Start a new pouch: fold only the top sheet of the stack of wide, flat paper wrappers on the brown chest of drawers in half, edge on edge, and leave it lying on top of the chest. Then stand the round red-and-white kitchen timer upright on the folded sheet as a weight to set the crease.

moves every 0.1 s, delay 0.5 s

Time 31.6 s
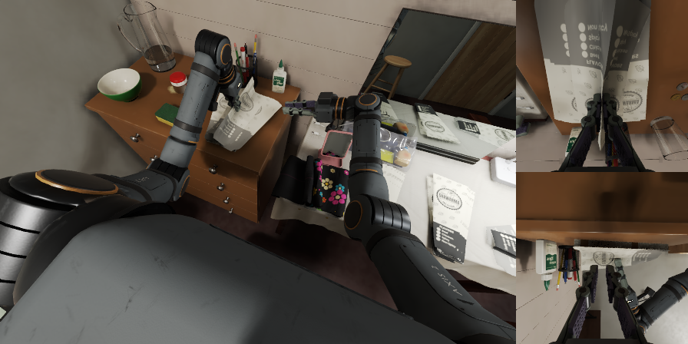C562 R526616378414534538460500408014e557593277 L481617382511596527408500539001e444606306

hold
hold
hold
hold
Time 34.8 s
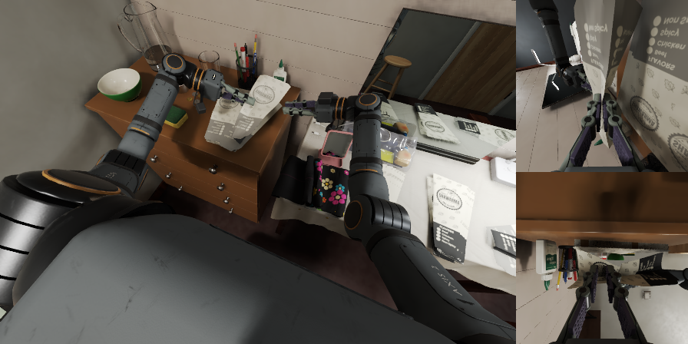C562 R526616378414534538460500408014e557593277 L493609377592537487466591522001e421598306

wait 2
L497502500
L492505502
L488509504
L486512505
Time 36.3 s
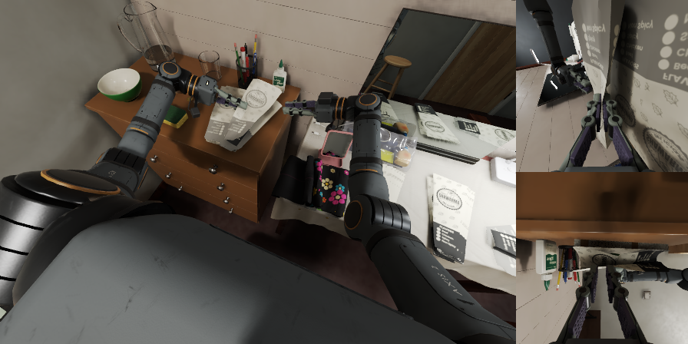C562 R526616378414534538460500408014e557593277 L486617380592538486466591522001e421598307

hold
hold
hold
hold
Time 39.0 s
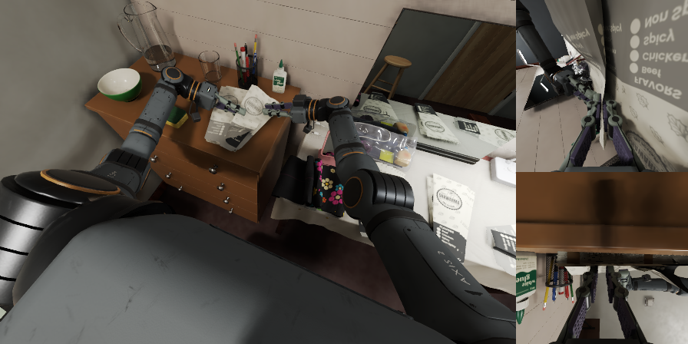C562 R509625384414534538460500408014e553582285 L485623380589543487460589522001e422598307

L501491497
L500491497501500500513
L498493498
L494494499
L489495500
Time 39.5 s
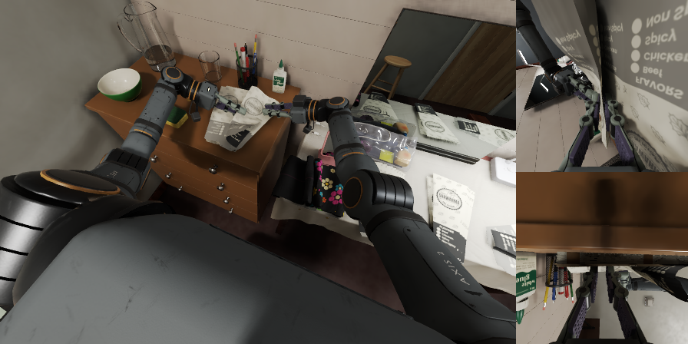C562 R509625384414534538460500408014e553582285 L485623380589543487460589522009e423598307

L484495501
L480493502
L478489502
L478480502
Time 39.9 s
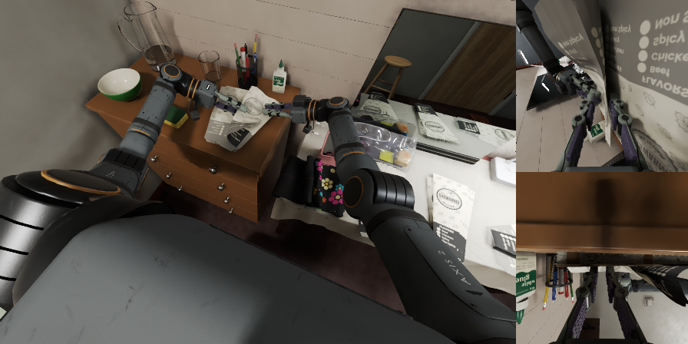C562 R509625385414534538460500408014e553581285 L485621380589543487460589523022e421598307

L481474502
L487476501
hold
hold
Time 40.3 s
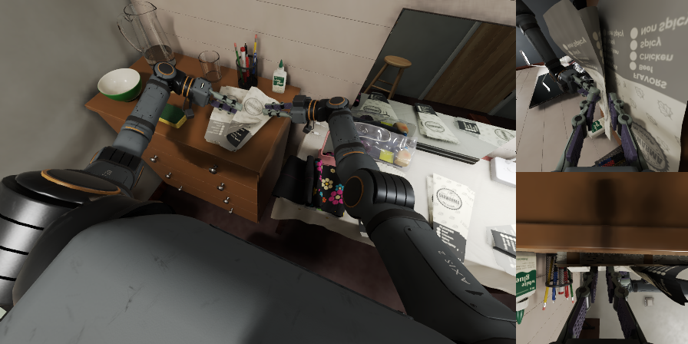C562 R509625385414534538460500408014e553581285 L480619381589543487460589523022e419596307

hold
hold
hold
L502498495496500503500
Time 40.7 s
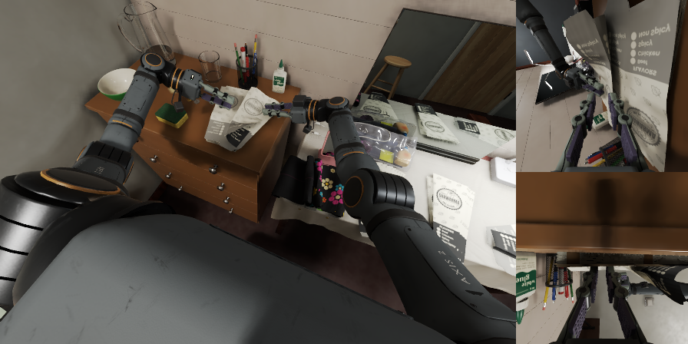C562 R509625385414534538460500408014e553581285 L474613382589543487460589523022e415592307

L503497492493501506500
L505496490490501508500
L506496487489501509500
L510497478
L513498468495501504500
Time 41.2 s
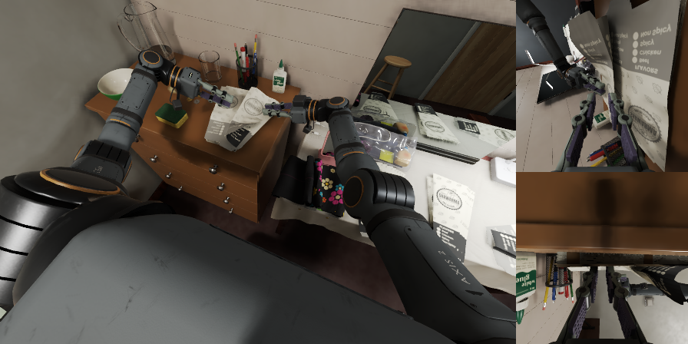C562 R509625385414534538460500408014e553581285 L474612382589543487460589523022e414592308

L514503466
L512508471
L507514482
L503517491
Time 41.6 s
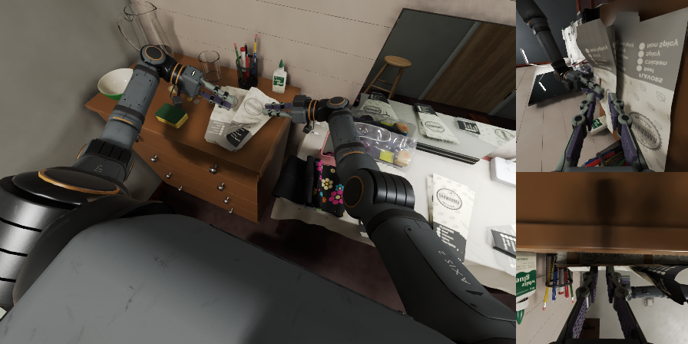C562 R509625385414534538460500408014e553581285 L475611379586549482454587515022e415592308

L500518497
L498518499
L497515500
L497512500
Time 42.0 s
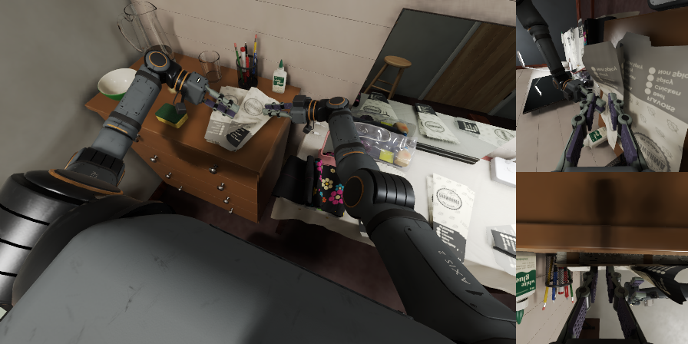C562 R509625385414534538460500408014e553581285 L479613370584550480451587512022e411593303

L498508500
L499506499
hold
hold
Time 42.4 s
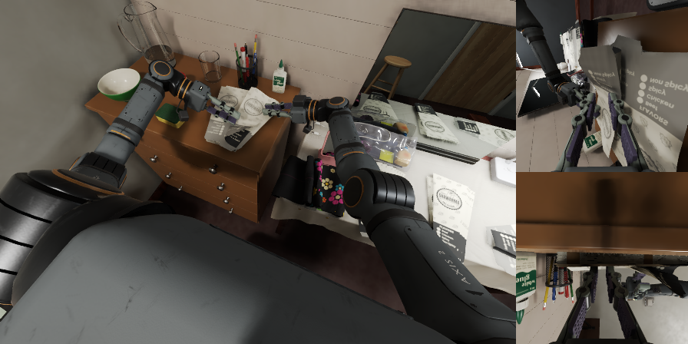C562 R509625385414534538460500408014e553581285 L479618369584550480452587512022e411595301

hold
hold
hold
hold
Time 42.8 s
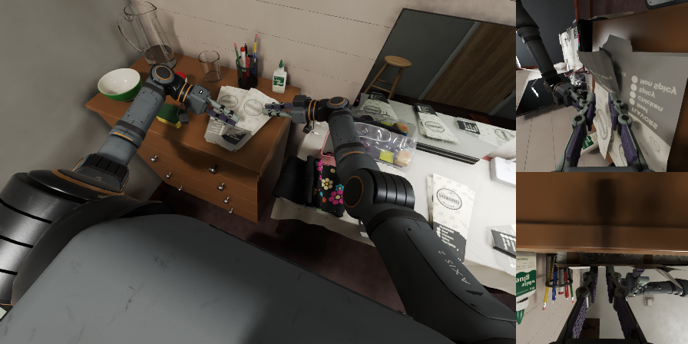C562 R509625385414534538460500408014e553581285 L478621369584550480452587512022e412596301

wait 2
L501493497
L500486493
L498482486
L495484478
L493493478
L493503482
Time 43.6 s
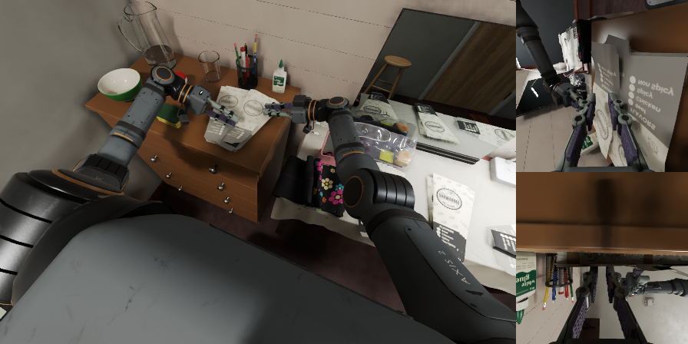C562 R509625385414534538460500408014e553581285 L478622369584550480452587512022e412596301

L494509489
L495512494
L496511497
L498508498
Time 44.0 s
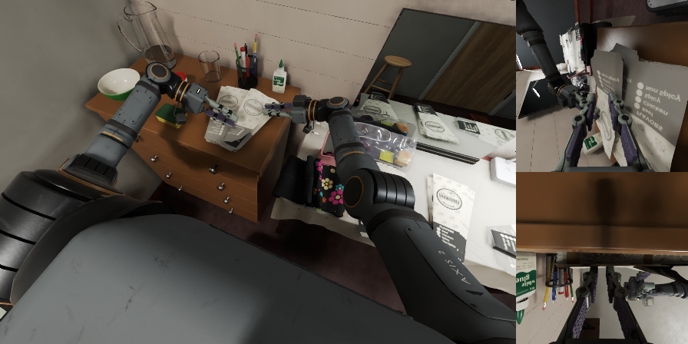C562 R509625384414534538460500408014e553581285 L477617365584550480451586512022e407593299

L499505498
L500501498
L500493496
L500485493
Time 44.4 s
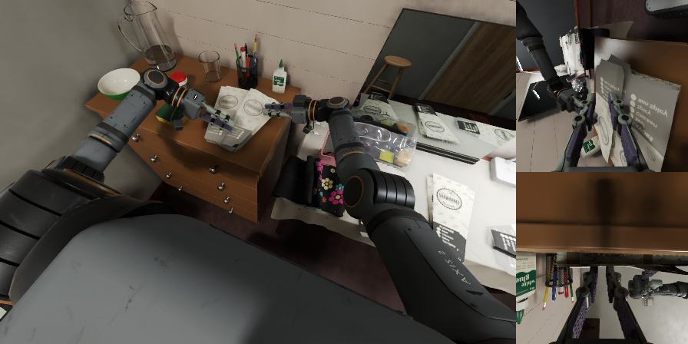C562 R509625385414534538460500408014e553581285 L476620362584550480452587512022e403590296

L497482486
L495484480
L493494479
L493503482
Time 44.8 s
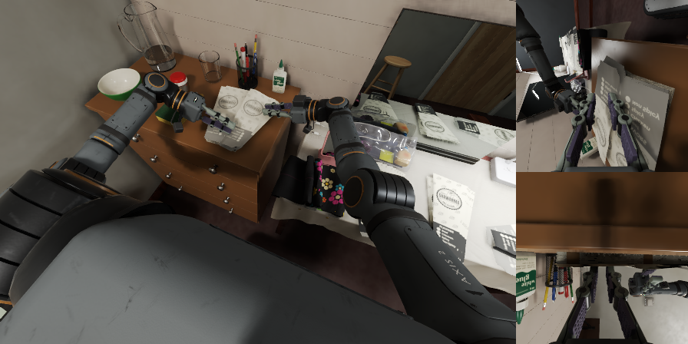C562 R509625385414534538460500408014e553581285 L475622362584550480452587512022e403591296

L494510489
L495512494
L496511497
L497508498
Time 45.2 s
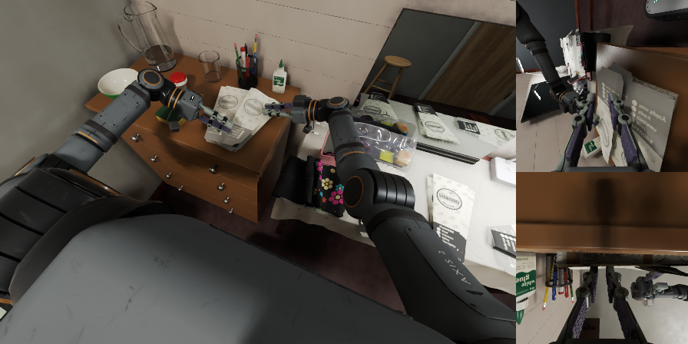C562 R509625384414534538460500408014e553581285 L474617358584550480451587512022e398586294

hold
hold
L500500499
hold
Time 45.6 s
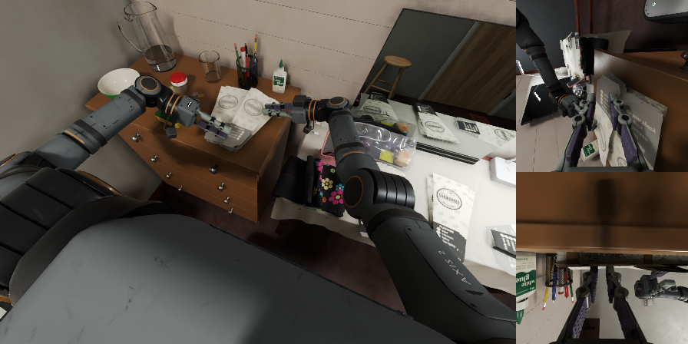C562 R509625385414534538460500408014e553581285 L472620355584550480452587512022e393580292

hold
L501494499
L500488500
L496479507
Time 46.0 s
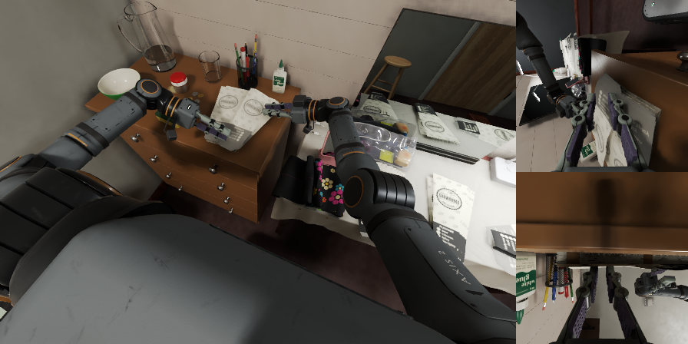C562 R509625385414534538460500408014e553581285 L472622355584550480452587512022e394582292

L493473517500499500500
L497474535500496500500
L506479550500492500500
L519486560500489500500
L530493563500487500500
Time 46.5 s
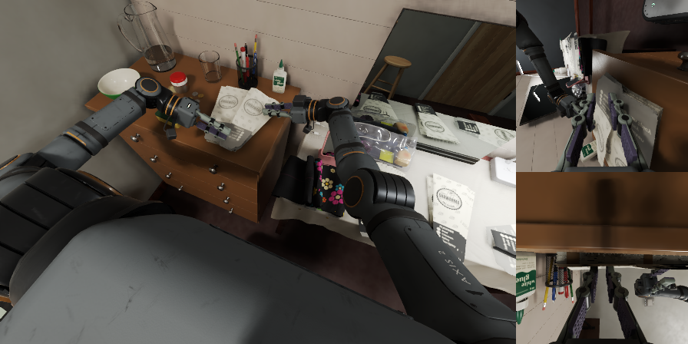C562 R509625385414534538460500408014e553581285 L472620355584550480452587512022e393581292

L539498561500487500500
L544503555500487500500
L538512541500488500500
L528519526500490500500
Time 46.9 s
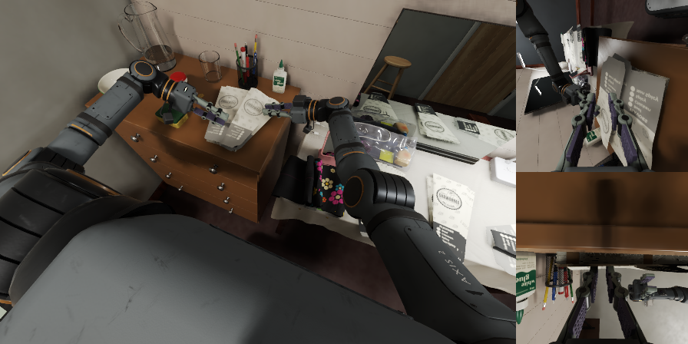C562 R509625385414534538460501408014e554581285 L471613366585550484451587510022e397583296

L515523513
L506522506
L502517503501498501500
L501511501
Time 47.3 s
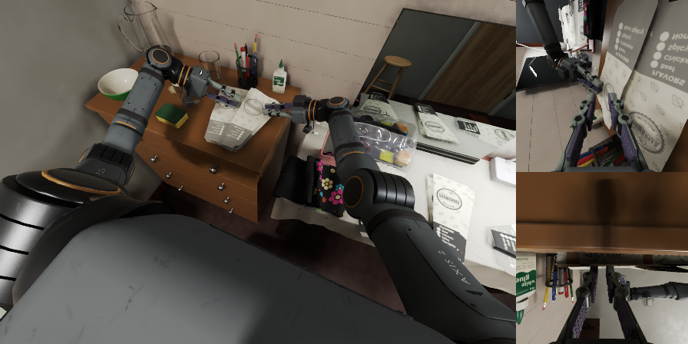C562 R509625385414534538460500408014e553581285 L481613384587550494451587503022e415594307

hold
hold
L501492500
L503484503
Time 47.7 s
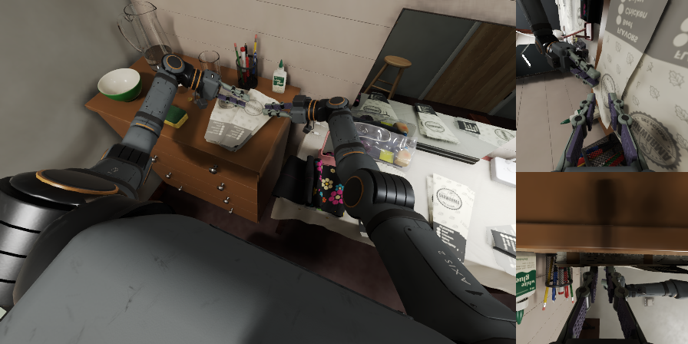C562 R509625384414534538460500408014e553581285 L486619390587549500451587500022e424597309

L507480513
L511482521
L511492522
L508502518
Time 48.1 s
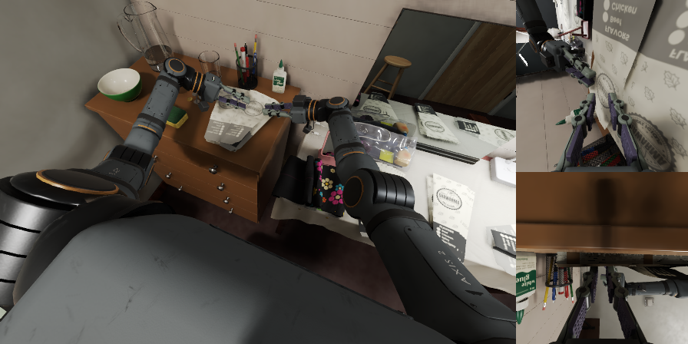C562 R509625385414534538460500408014e553581285 L486622390587550501450587500022e424598309

L504510511
L501514506
L500513502
L500510500
